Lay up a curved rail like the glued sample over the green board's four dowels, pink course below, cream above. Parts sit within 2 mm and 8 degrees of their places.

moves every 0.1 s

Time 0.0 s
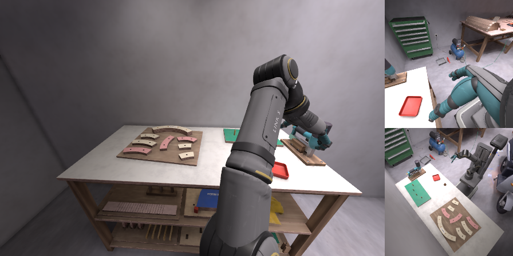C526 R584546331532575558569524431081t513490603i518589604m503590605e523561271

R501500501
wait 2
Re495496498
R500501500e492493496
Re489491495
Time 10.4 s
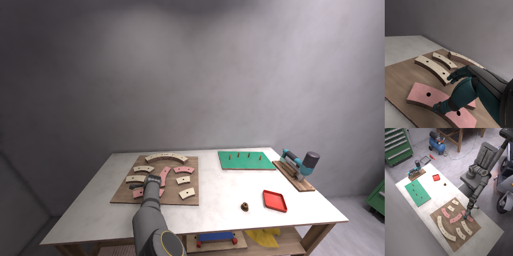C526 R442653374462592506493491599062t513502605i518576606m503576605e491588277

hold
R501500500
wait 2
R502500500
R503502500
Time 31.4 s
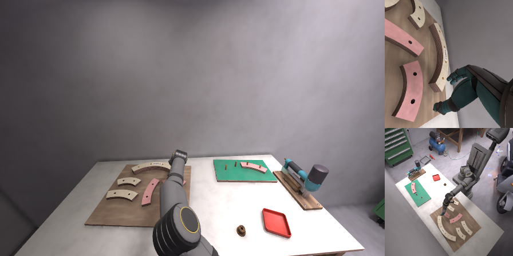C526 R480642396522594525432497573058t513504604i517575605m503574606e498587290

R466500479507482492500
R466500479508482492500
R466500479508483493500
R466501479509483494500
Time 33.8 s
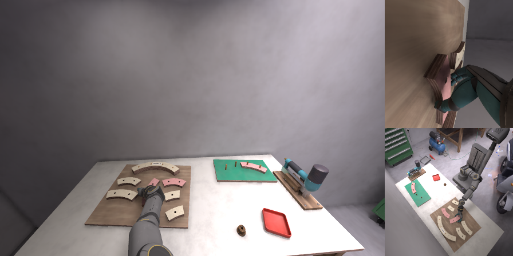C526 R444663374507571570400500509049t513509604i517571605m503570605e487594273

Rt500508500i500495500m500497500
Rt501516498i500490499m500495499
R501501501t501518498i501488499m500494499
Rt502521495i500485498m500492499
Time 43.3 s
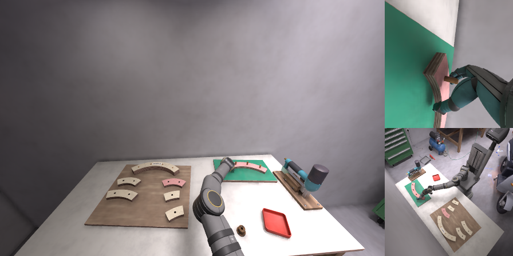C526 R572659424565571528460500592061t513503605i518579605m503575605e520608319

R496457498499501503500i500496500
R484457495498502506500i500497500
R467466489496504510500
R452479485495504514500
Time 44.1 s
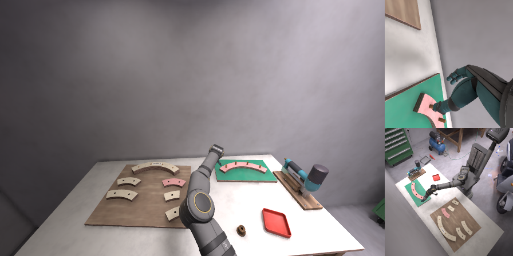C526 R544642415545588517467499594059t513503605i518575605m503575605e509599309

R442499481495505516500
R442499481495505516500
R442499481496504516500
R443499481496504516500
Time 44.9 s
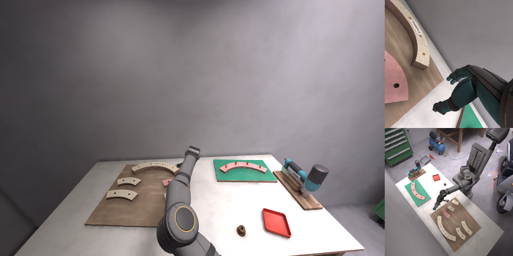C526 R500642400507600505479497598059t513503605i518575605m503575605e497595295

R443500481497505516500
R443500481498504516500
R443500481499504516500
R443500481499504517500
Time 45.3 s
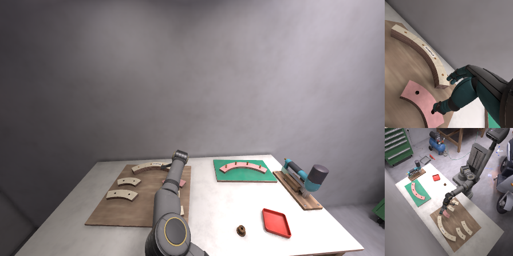C526 R477642393486599502485496599059t513503605i518575605m503575605e492595288

R443500481499504517500
R443500481499504517500
R443500481499504517500
R443500480499504517500
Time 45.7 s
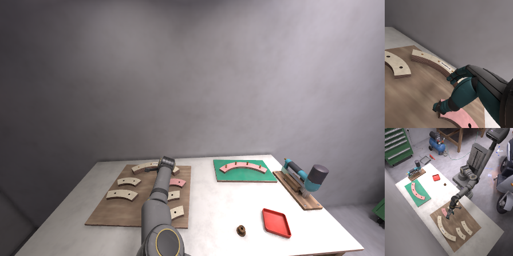C526 R455642386465594502492495600059t513503605i518575605m503575605e489595282

R443500480500504516500
R442501480501505516500
R442502481501505516500
R443505481501504517500
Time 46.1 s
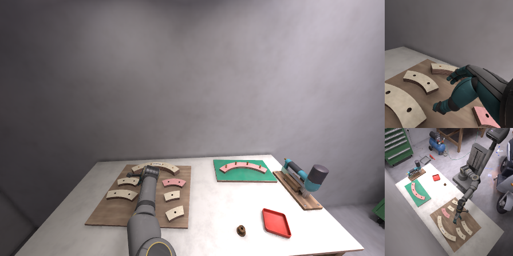C526 R432643378447585505499494600059t513503605i518575605m503575605e486598276

R444509481501504517500
R450516483501504516500
R460524486501504514500e495516498
R475528491501503511500
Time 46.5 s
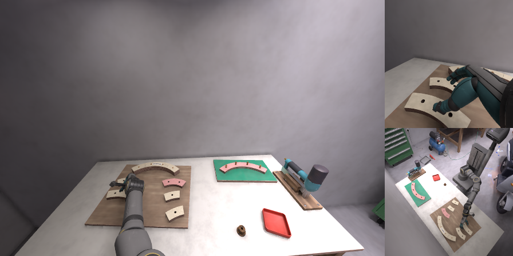C526 R413648372432573509505493600059t513503605i518575605m503575605e483605274

R488526496501502507500
R497519499
R500510500
hold
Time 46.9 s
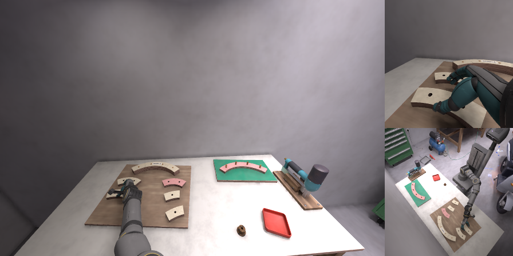C526 R409655371428568510508493599059t513503605i518575605m503575605e483608274

hold
hold
R501506501
R502513501
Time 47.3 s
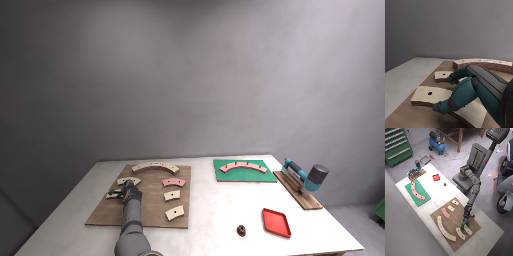C526 R409657371428568510508493599059t513503605i518575605m503575605e482608275

R502517501
R501516501t500502500i500498500m500497500
R501512500t500505500i500496500m500495500
R501508500i500496500m500495500
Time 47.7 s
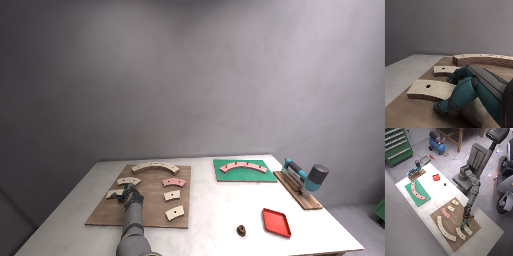C526 R410662371428568510508493599053t513506605i518572605m504572605e482611275

Rt499504500i500496500m500496500
Rt500504500m500498500
Rt500513499i500492499m499494499
Rt501518498i500489499m499492499
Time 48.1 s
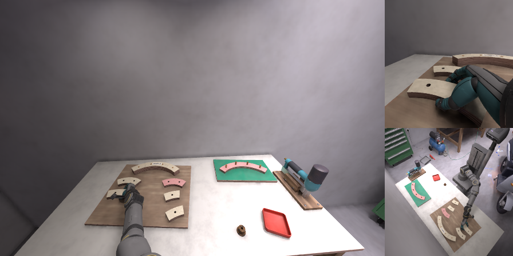C526 R409663371428568511508492599042t513514604i518567605m504570605e482612275

Rt501524495i499485498m499489499
R500500500t502525493i499482496m500490498
R500497500t502527492i499478495m500488498
R501491500t503527492i500477495m500487498
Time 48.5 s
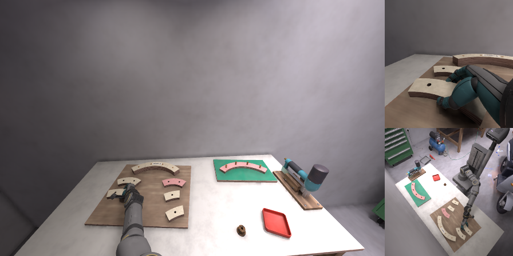C526 R409662371428568510508493599038t512516604i517566605m504566605e482612275

R501478500t502524493i500480496m500489498
R501465500t502520495i500485497m500492499
R501458500m500493499
R502460500t503524494i499484497
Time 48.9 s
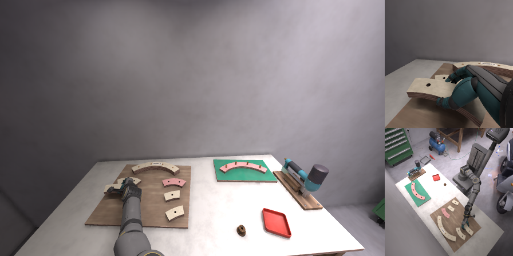C526 R409650371428568510508493599038t512514605i518565605m504565605e483606274

R502473500t503527492i499482496m500491498
Rt503530490i499480495m500490497
R501496501
Rt503529491
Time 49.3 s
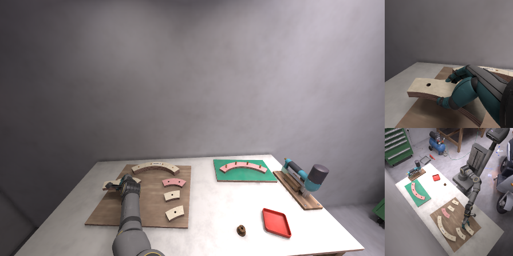C526 R410645371428568510508493599038t513515604i518565605m504565605e483603274

hold
hold
B500495500
B500485500
B500474500
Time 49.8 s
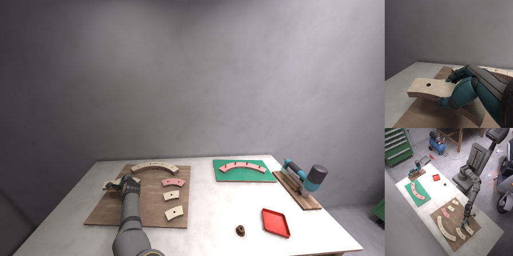C526 R410645371428569510508493599038t513515604i518565605m504565605e485603274

B500464500
B500456500
B500448500
B500441500
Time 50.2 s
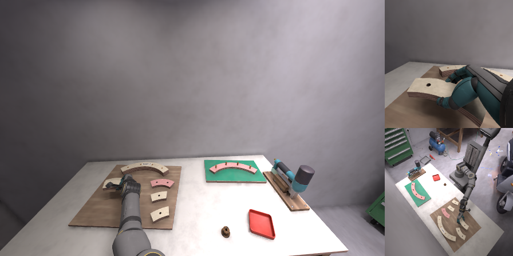C526 R410645371428568510508493599038t513515604i518565605m504565605e484603274

B500436500
B500434501
B500433501
B500433500
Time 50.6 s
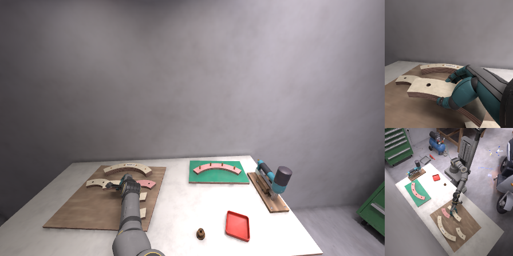C526 R410645371428568510508493599038t513515604i518565605m504565605e484603274

B500434500
B500438500
B500444500
B500452500
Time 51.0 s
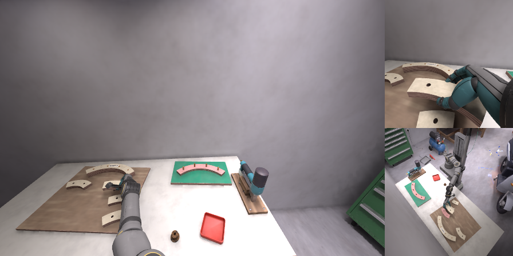C526 R409645371428568510508493599038t513515604i518565605m504565605e483604274

B500460500
B500469500
B500479500
B500490500
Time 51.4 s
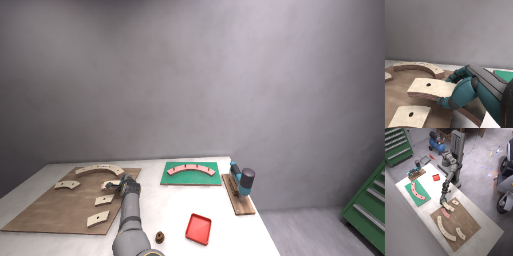C526 R409645371428568510508493599038t513515604i518565605m504565605e483604274

hold
hold
hold
hold
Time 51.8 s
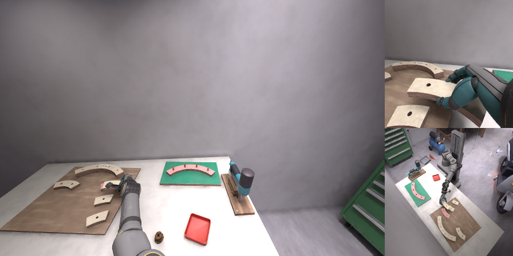C526 R409645371428568510508493599038t513515604i518565605m504565605e483603274

R510494505
R520490510
R535489518500499500500
R546493524
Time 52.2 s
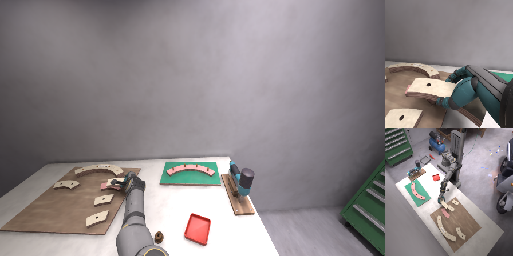C526 R416643374428568510507493599038t513515604i518565605m504565605e485600275

R553497528
R555499530499499499500
R556499530
R557500530500499499500
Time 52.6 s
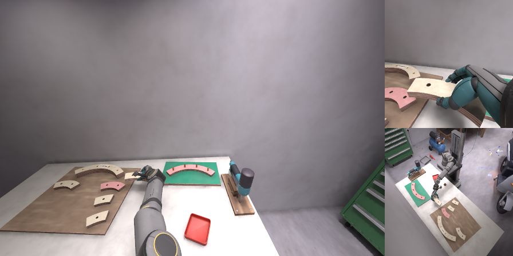C526 R435642385428569509506493600038t513515604i518565605m504565605e489596281

R557499529500499500500
R556499530500498500500
R556499530
R556500530500499499500
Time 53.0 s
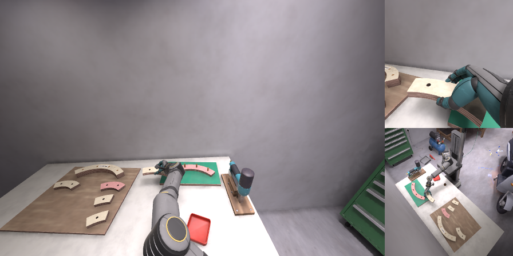C526 R456642396428569508504493600038t513515604i518565605m504565605e493595290

R556499529
R557499529499499499500t504530491
R557499529
R557500530500499500500
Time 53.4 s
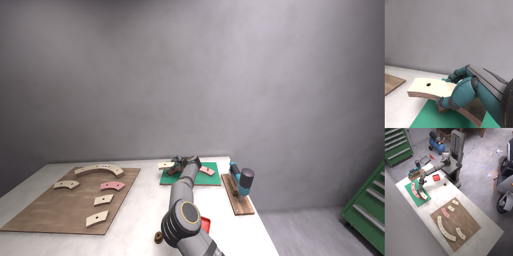C526 R477642407429570506503494600038t513515604i518565605m504565605e501598302

R556500529500499500500
R554501528500499500500
R549504525
R541508522500499500500
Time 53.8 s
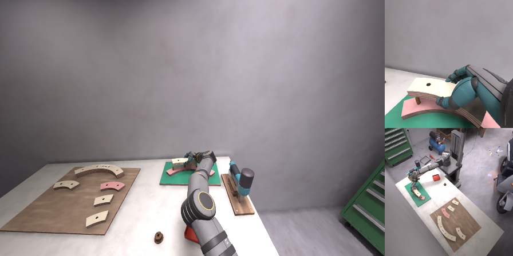C526 R494643416429570505501494600038t513515604i518565605m504565605e513602314

R528513515
R516516508
R506512503
hold
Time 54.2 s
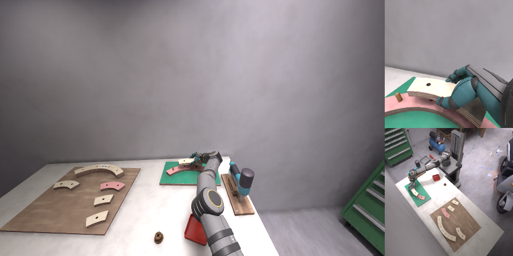C526 R504648422429570504501494600038t513515604i518565605m504565605e520607318

hold
hold
hold
R501501499501499499500
R501503499
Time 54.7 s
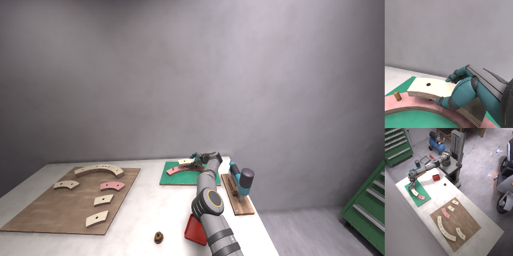C526 R504649422429571505500494600038t513515604i518565605m504565605e520607318

R500504499
R500504499
R500504500
R501504500
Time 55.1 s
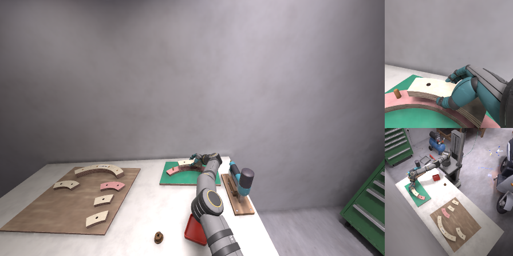C526 R503651422430571505500493600038t513515604i518565605m504565605e519608318

R501504500
R501505500
R500506500
R501505500t502530491
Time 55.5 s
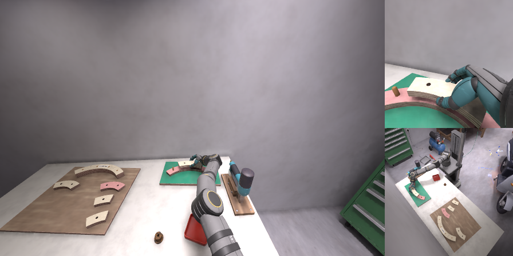C526 R504653422430571505500493600038t513515604i518565605m504565605e519609319

R500506500
R501506500
R500506500
R501506500
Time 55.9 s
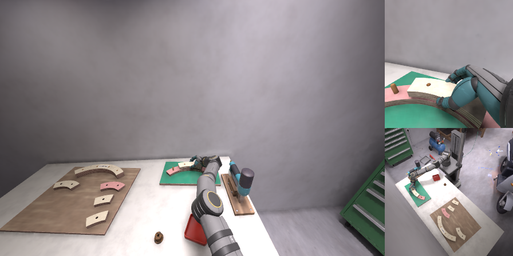C526 R504655422430571505500493600038t513515604i518565605m504565605e520610319

R500505500
R501504500
hold
R501501500
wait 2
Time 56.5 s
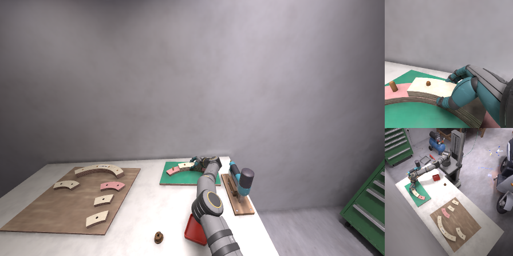C526 R504657422430571505500493600038t513515604i518565605m504565605e520611319

Rt501515497i499490498m500495499
Rt499500500i499500500m500499500
Rt500499500i500501500m500501500
Rt500499500i500501500m500502500
Rt500499500i500502500m500502500
Rt500498500i500502500m500503500
R500499500t500491499i500508500m500508500
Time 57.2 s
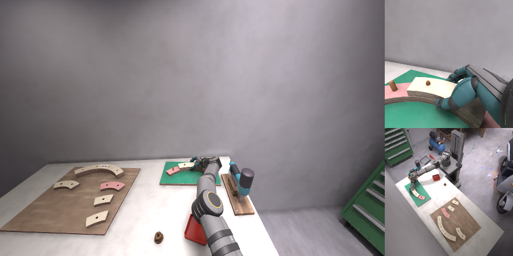C526 R504657422430571505500493600045t513511605i517569605m504569605e520611319

Rt500491500i500508500
Rt499494500i500504500
Ri500501500
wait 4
R501493500
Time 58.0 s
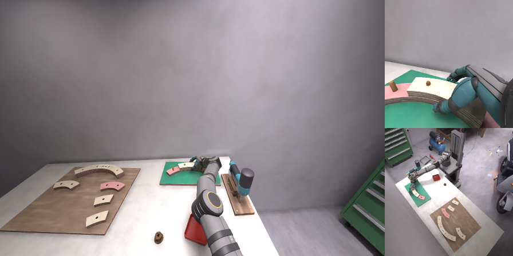C526 R504657422430571505500493600059t513503604i518575605m504575605e520611319

R501482500t500501500
R495471496500499500500
R485465488500497500500
R473468479500496499500
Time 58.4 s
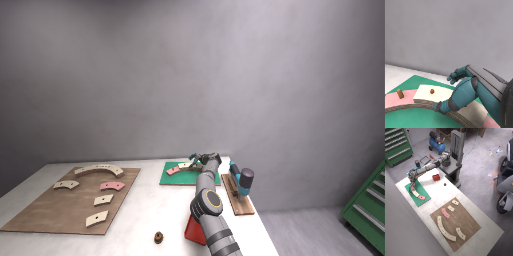C526 R501648420430571504499493600058t513504604i518575605m504575605e518606317

R462478471500495499500
R455489466500495499500
R452495464500495499500
R452498463500495499500
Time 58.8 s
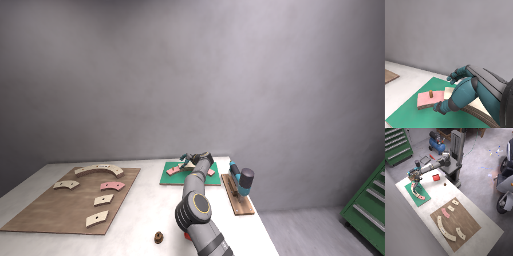C526 R488642410430572501493493600058t513504604i518575605m504575605e506598307

R452499463500495499500
R452500463500495499500
R452499463500495499500
R452499464500494499500
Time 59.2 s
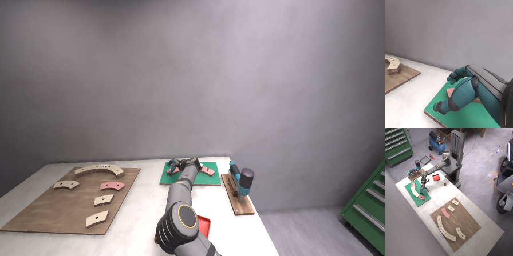C526 R468642394431573496487492599058t513504604i518575605m504575605e497594295

R452499464500494499500
R452500464499495499500
R452499463500495499500
R452499463500495499500
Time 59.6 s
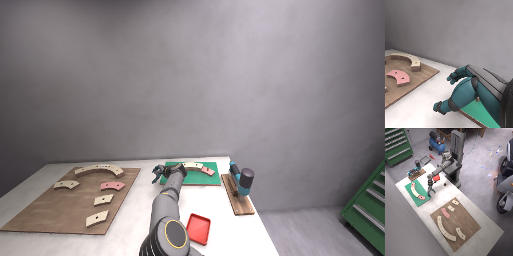C526 R450642380433574492480493598058t513504604i518575605m504575605e492592284

R452499463500495499500
R452499464500495499500
R452499464500495499500
R452500464500495499500
